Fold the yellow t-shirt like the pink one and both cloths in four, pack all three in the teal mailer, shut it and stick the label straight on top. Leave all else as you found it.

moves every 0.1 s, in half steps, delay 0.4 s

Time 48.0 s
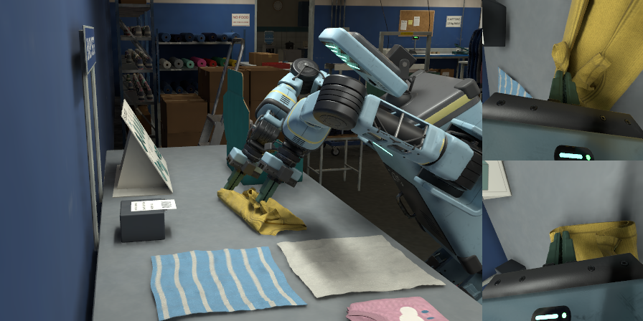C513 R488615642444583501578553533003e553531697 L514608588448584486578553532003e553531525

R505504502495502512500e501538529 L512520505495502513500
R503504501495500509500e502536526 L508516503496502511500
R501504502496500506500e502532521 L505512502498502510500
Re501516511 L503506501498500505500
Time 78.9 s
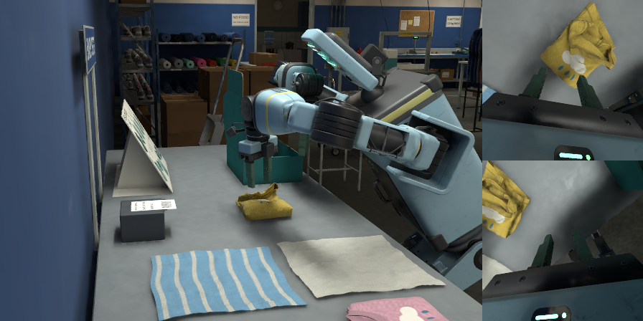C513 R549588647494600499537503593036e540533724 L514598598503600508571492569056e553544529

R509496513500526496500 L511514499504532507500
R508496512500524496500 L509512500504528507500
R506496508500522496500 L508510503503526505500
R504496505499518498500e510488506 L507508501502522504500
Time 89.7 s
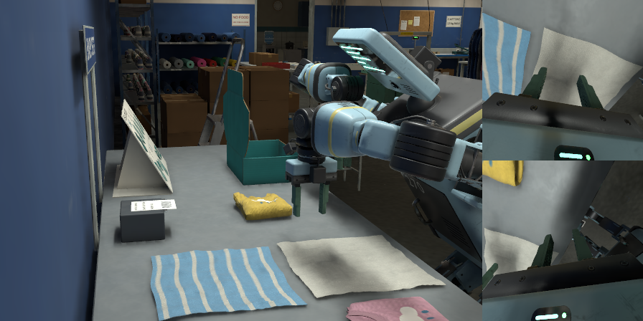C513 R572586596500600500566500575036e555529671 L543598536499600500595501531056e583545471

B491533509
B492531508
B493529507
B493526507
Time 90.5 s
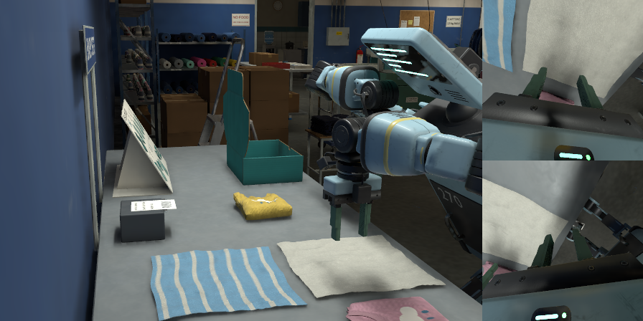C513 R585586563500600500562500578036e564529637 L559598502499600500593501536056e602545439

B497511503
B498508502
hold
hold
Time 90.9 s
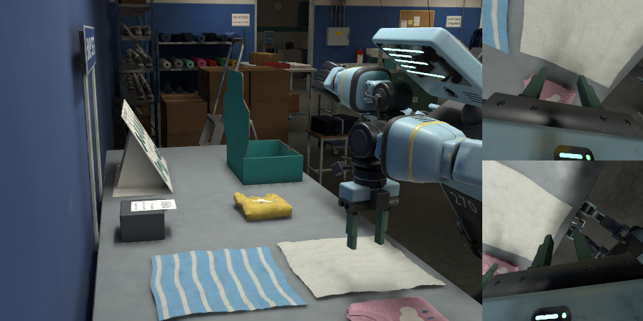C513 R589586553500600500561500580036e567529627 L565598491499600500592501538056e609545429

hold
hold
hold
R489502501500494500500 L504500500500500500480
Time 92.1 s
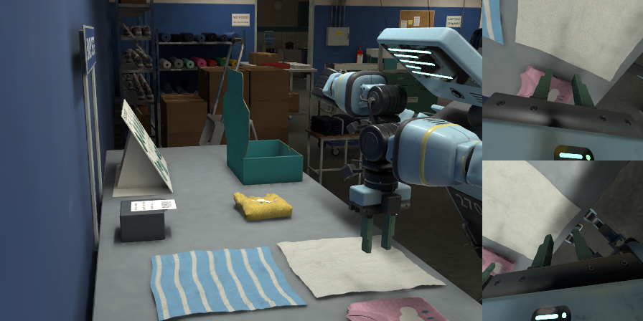C513 R584587550500600500547500588036e566534626 L569599488499600500593501537036e612545425

R484512503501464502500 L518506505
R486512503500462500500e497512504 L518506505499504498500
R487512502500462500500e498508505 L520506504499504498500
R489512501500464500500 L521506506500506500500
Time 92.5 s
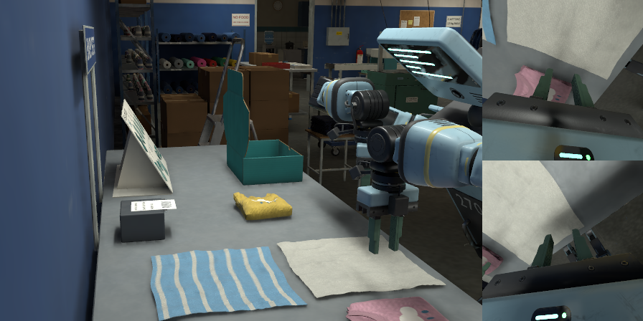C513 R575591552500600500522500598036e564541628 L573600489499600500594501534036e613546424

R491512500500464500500 L518506505
R492512502500464500500 L518506505500504500500
R492512502500464500500 L518506505500506500500
R495512503500464500500 L519506506
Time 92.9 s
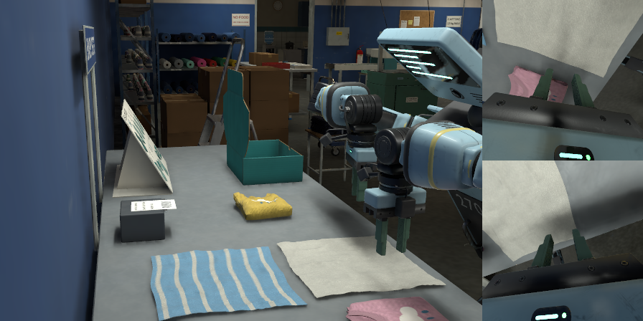C513 R572593552500600500493500600036e564544629 L577601490500600500595500531036e613546423

R496512502500464500500 L518506505499504498500
R499510503498464501500 L520508504
R500512504500464500500 L518508505
R504512505500464500500 L518508505
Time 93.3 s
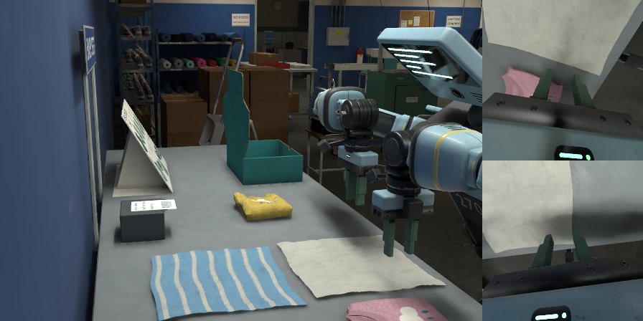C513 R570596553500600500467500594036e563547629 L581602491499600500596500527036e614547422

R507512505500462500500 L518508505e505496496
R510510506500464500500 L518508505500502500500e504494498
R514510506500464500500e502500504 L518508505
R516510505500464500500e501502506 L518508505
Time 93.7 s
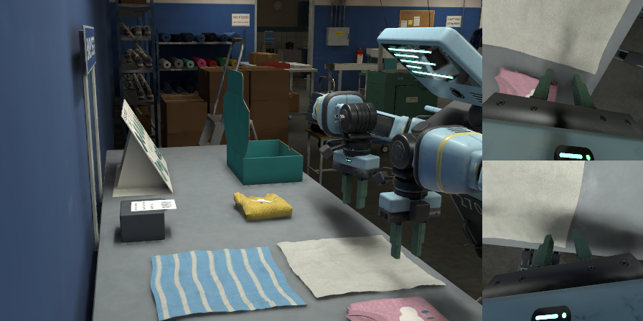C513 R569598553500600500442500582036e562551630 L585604492500600500597500525036e614547422

R517510507500464500500 L518508505
R520512508500464500500 L518510505502502499500
R521512507500464500500 L518510505
R521514507500464500500 L518510505
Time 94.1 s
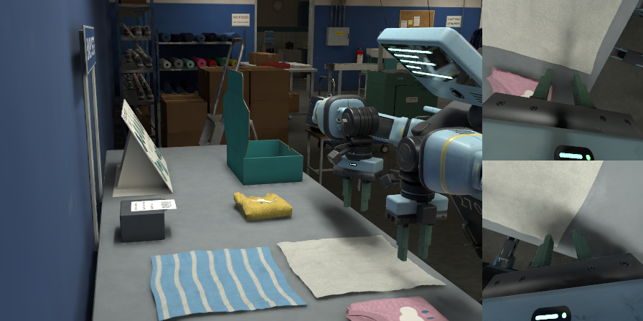C513 R572601554500600500422500562036e562552631 L589606493500600499597500524036e615547422

R519514506500464500500 L518510505
R521516506500464500500 L516510505
R521518506500464500500 L515510504500502500500
R523520506500462500500 L517510503
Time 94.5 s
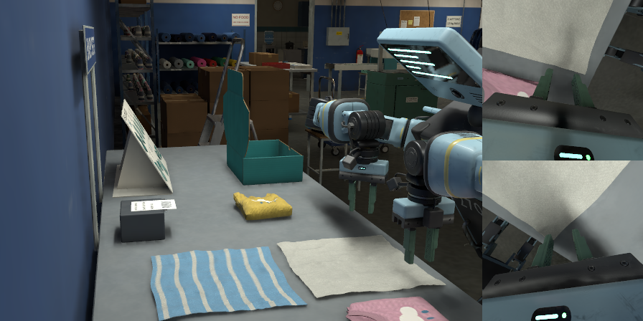C513 R576603556500600500408500538036e562555632 L593608494500600500597500524036e615548421

R523520506500464500500e499506503 L518512505
R522520505500468500500 L515510504
R521518506500470500500 L512510503
R518516505500476500500 L510508502
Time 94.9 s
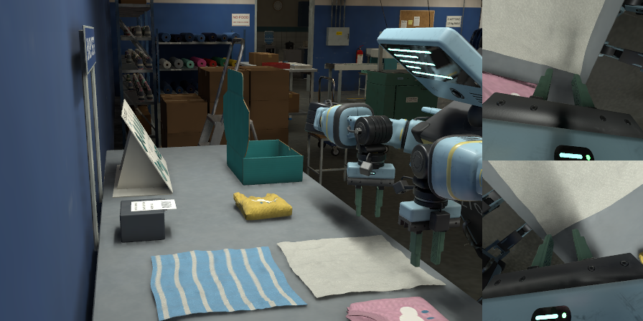C513 R580607557500600500401500512036e561558632 L597610495500600500597500523036e615548421

R512512503500482500500 L508506503500502500500
L505502502
R503502501
hold
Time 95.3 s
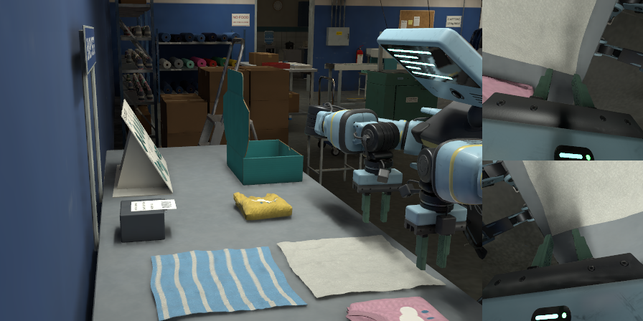C513 R585611559500600500401500486036e561560632 L600612496500600500597500523036e614549421

hold
R500502500 L500502500
R497512499 L500514500
R497524499 L500526500
R496530500 L498530501
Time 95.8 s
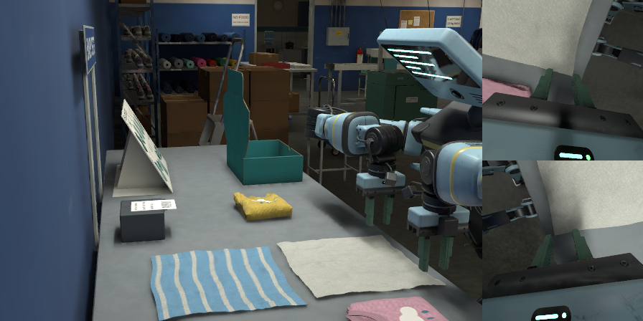C513 R587613559500600500402500478036e561561631 L601613497500600500598500522036e614550421

R496532500 L500530500
R496530497497500499500 L500530500
R496528497 L499528498
R497518499 L499520498
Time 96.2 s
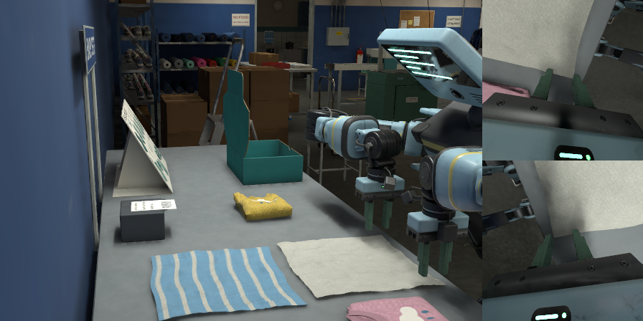C513 R586617559500600501402500478036e561563631 L601617497500600500598500522036e613552421

R500510500
R500508500
R500506500 L500508500
L500506500
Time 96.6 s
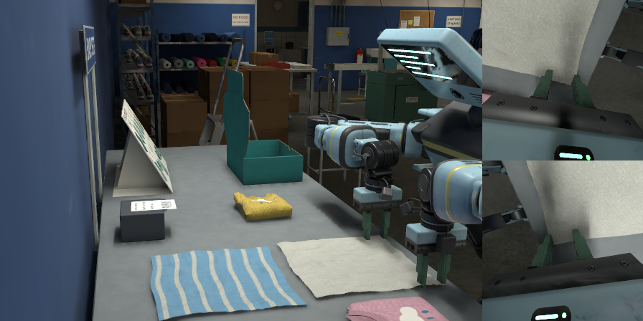C513 R586623559500600500402500478036e561567632 L601622497500600500598500522036e612556421

R500504500 L502504499
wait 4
R500506500
hold
hold
R497504499500500500490 L497504499499500498490
R495504498 L495506498
R493504499 L495506498
hold
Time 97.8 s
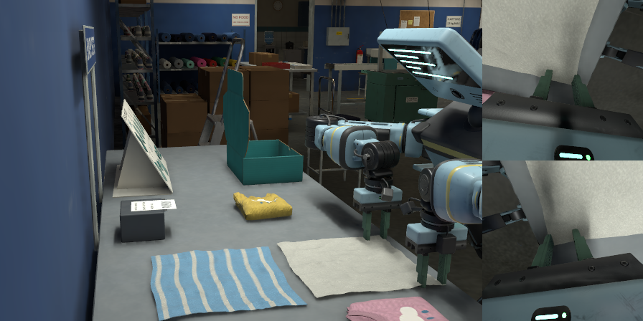C513 R586623559500600499402500478036e561568632 L601622497500600500598500522036e612556421

hold
hold
hold
hold
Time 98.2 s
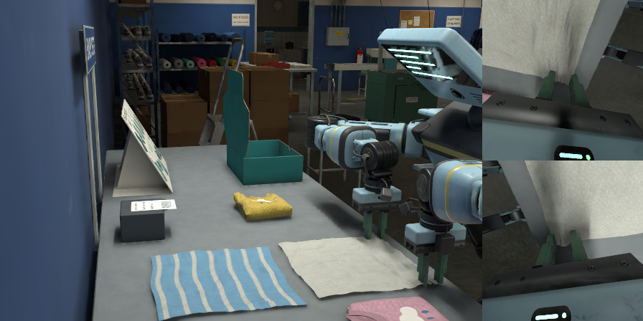C513 R585623558500600499402500478026e561568632 L600622496500600500598500522026e612556421

R497506499502500499490 L496504497500500500490
R495506498 L492504497
R495504498 L492506497
R496504500
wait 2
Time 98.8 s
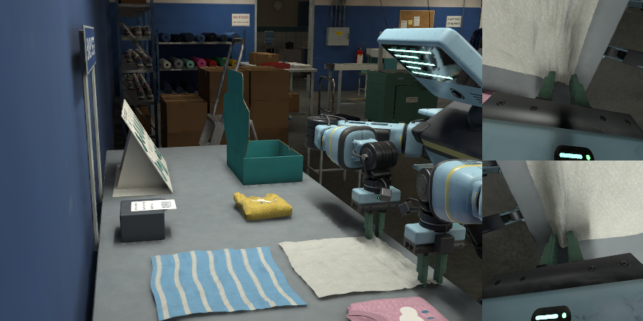C513 R584623558500600500402500478016e561568632 L600622496500600500598500522020e612556421

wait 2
R496506500500500500492 L496504497499500498492
R493506499500500500492 L492504497499500498492
R491504500500500500493 L492506497
R496506500500500500495 L496506497500498500495
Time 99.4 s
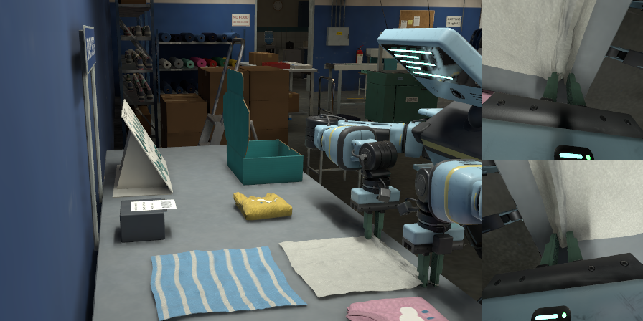C513 R584623558500600500402500478016e561568632 L599622496500600500598500522016e612556421

L499504498
hold
hold
hold
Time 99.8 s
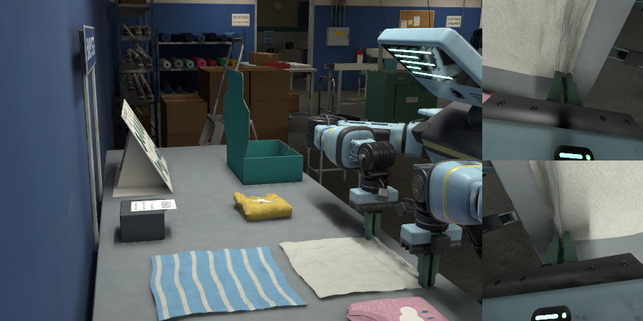C513 R583623558500600500402500478006e561568632 L598622496500600500598500522006e612556421

R498496501501500497500 L497496499498502496500
R496488500501500493500 L495488498499502494500
R493476499502500490500 L492476497501500493500
R490468498504500489500 L490468498502500490500
R486466498505498488500 L486464498503500488500
R480464496505498487500 L480464496502500486500
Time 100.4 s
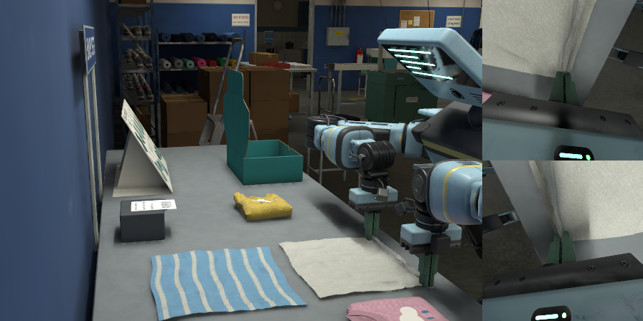C513 R582623558500600500402500478002e561568632 L598622496501600500598499522001e612556421

R476466496504500485500 L475464494502500486500
R473468495502500486500 L473468495502500486500
R471470494503500488500 L469470495504500485500e492490511
R468474493505500487500 L468474493505500487500
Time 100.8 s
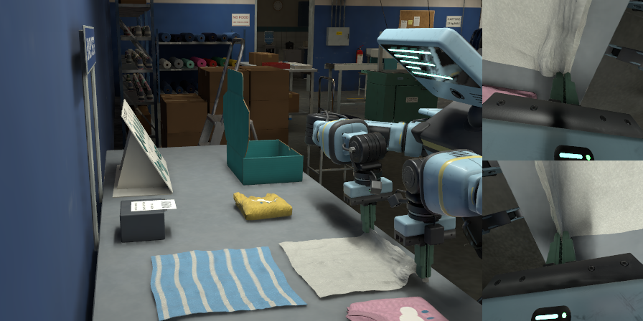C513 R580616558508600502403509478002e561565632 L595615495508600501597492522001e613554421

R465476493505500487500 L465478493503500488500
R465480493503500488500 L465482493502500486500
R463484492503500488500 L462484494502500486500
R461488493503500488500 L461486493503500488500
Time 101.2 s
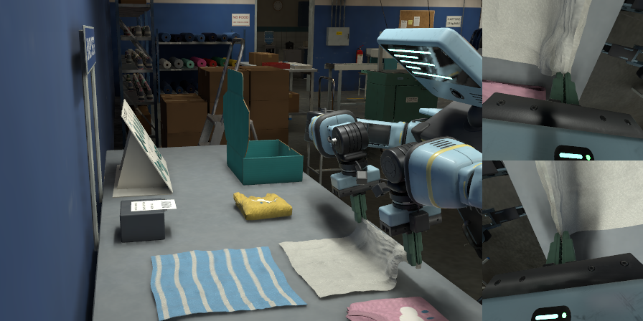C513 R575609557519598504404520478002e561563631 L590608494519598504596481521001e611552423

R461490493505500487500e495494480 L461490493503500488500
R461492493505500487500e496482478 L460494491501500488500
R460496491503500488500e496478473 L460498491501500488500
R460500491503500488500e495490471 L459500493503500488500
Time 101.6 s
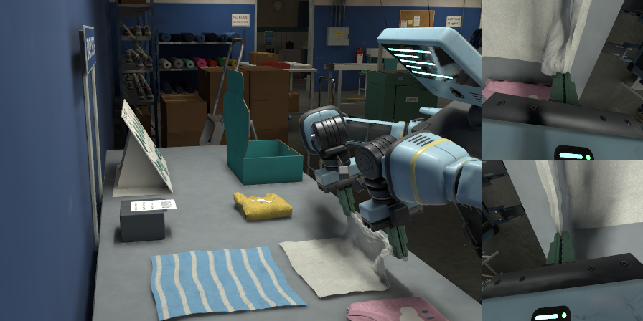C513 R567604555529595506407530479002e560563627 L582604493529595506593470521001e608552426

R461506493503500488500e495492471 L459504493503500488500
R461510493503500488500e495490467 L460506491503500488500e477508529
R460508491503500488500e495496462 L461508493503498488500e478506533
R463512492505500487500e495498458 L461512493503500488500e478502537
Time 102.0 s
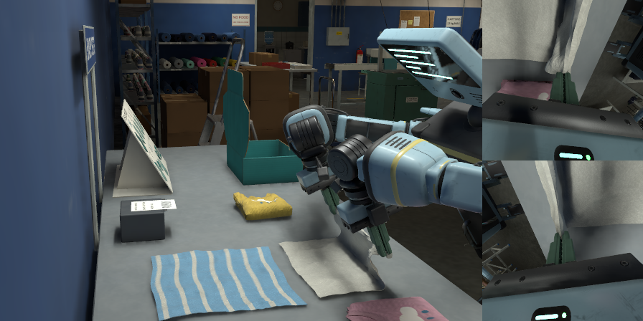C513 R558602553539592509410540480002e558560622 L573602491538592507590461520001e604553431

R465522493504500485500e496500455 L465522493502500486500e473504540
R465520493503500488500e496506455 L465520493502500486500e476500543
R468522493503500488500e497512453 L468522493503500488500e475506544
R471528494504500485500e499514447 L468526493503500488500e475518548
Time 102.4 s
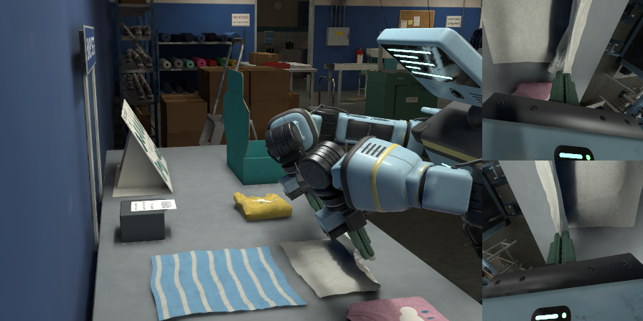C513 R549603551547587511415549480002e557558615 L564602489547588510586452519001e599555437

R472532494504500485500e500522445 L471530494502500486500e475526554
R475534494504500485500e503530443 L475532494502500486500e475530554
R483534497504500485500e505520442 L482532495502500486500e481526556
R489532496505500487500e509504437 L488530497503500488500e483512562
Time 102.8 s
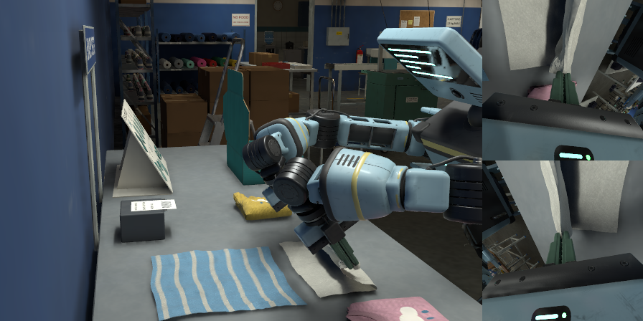C513 R542608550557581513421558482002e557560605 L556607488556582512580442518001e594556447

R492528497504500489500e513496440 L492524497502500490500e486504562
R493520499e510496453 L492516497e489498550
Re504496476 L495506498e494496529
L497500499500500500500e499498512
